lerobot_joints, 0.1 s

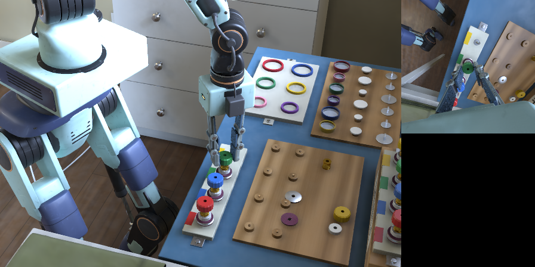R joints 22 31 37 128 -37 31 -105, 400 67 78, 1 0 -100, 51 86 1, 30. Torso joints 373. Base. Camera 949 -699 873, -49 61 -62, 78 63 0
{"j1.pos": 21.9, "j2.pos": 31.2, "j3.pos": 37.0, "j4.pos": 127.8, "j5.pos": -37.1, "j6.pos": 31.2, "j7.pos": -105.5, "grip.pos": 22, "t1.pos": 373.1, "forward.pos": 0.0, "left.pos": 0.0, "turn_left.pos": 0.0}

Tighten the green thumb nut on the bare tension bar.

{"j1.pos": 16.8, "j2.pos": 29.7, "j3.pos": 30.9, "j4.pos": 127.7, "j5.pos": -30.6, "j6.pos": 29.4, "j7.pos": -85.7, "grip.pos": 15, "t1.pos": 372.9, "forward.pos": -0.2, "left.pos": -0.1, "turn_left.pos": 0.0}
